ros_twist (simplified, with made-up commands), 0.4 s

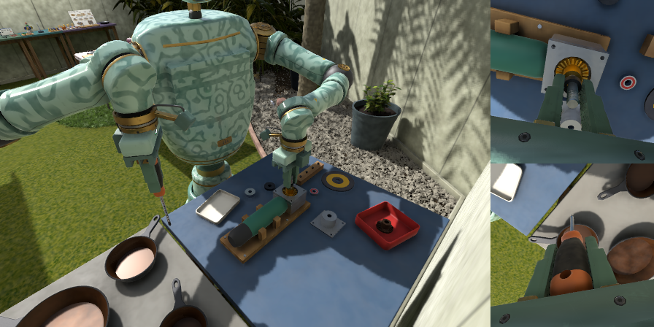R 399 -308 271, -1 -3 -100, 88 -47 1, 30. L 437 41 105, 0 0 -100, -10 99 0, 19. Base. Camera 830 -385 585, -67 46 -58, 60 80 -5

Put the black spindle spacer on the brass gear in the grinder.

right_twist: {linear: {x: 0.000, y: 0.000, z: 0.000}, angular: {x: 0.00, y: 0.00, z: 0.00}}
right_gripper: {position: 0.000}
left_twist: {linear: {x: 0.001, y: 0.000, z: -0.024}, angular: {x: 0.00, y: 0.00, z: 0.00}}
left_gripper: {position: 0.000}
cmd_vel: {linear: {x: 0.000, y: 0.000}, angular: {z: 0.000}}
